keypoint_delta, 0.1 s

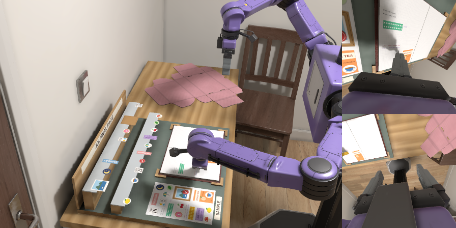R 233 634 1316, 0 100 0, 18 0 98, 94. L 123 845 983, 10 82 56, 14 -57 81, 0. Base. Camera 919, 1 55 84, 100 -2 0

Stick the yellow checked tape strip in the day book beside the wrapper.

R500500500 L499508494498505493498503493
